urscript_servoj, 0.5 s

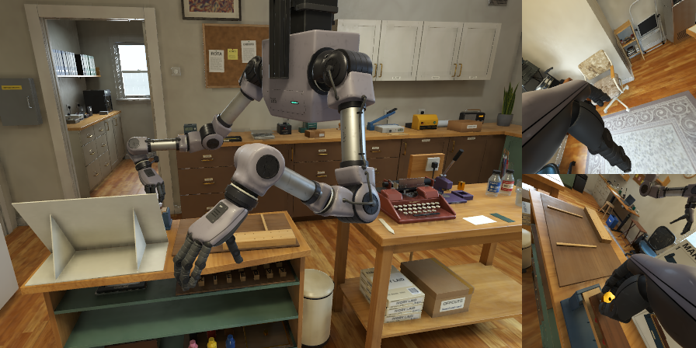R joints 24 31 64 61 -109 -115, 426 -440 979, 0 0 -100, -31 95 0, 17, tips 14 29 124, 22 59 126, 5 63 125, -12 43 55, -28 40 51. L joints 6 21 119 18 -86 10, 488 350 1126, 0 0 -100, -100 0 0, 96, tips 15 12 123, 26 -105 124, 5 -106 125, -16 -106 122, -40 -102 103. Torso joints 666. Base. Camera 666 854 1478, -48 -83 -30, -86 50 -1
servoj([0.4117, 0.5408, 1.1158, 1.0698, -1.8984, -2.0126]) # right
rq_move(209) # right
set_thumb([0.014, 0.029, 0.124]) # right
set_index([0.022, 0.059, 0.126]) # right
set_middle([0.005, 0.063, 0.125]) # right
set_ring([-0.012, 0.043, 0.055]) # right
set_little([-0.028, 0.040, 0.051]) # right
servoj([0.0993, 0.3731, 2.0730, 0.3176, -1.4964, 0.1781]) # left
rq_move(0) # left
set_thumb([0.015, 0.012, 0.123]) # left
set_index([0.026, -0.105, 0.124]) # left
set_middle([0.005, -0.106, 0.125]) # left
set_ring([-0.016, -0.106, 0.122]) # left
set_little([-0.040, -0.102, 0.103]) # left
set_torso([0.666])
set_base([0.000, 0.000, 0.0000])

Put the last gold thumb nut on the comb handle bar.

servoj([0.3962, 0.5447, 1.1285, 1.0774, -1.8931, -2.0102]) # right
rq_move(248) # right
set_thumb([0.016, 0.046, 0.119]) # right
set_index([0.022, 0.053, 0.123]) # right
set_middle([0.005, 0.053, 0.120]) # right
set_ring([-0.012, 0.042, 0.056]) # right
set_little([-0.027, 0.039, 0.051]) # right
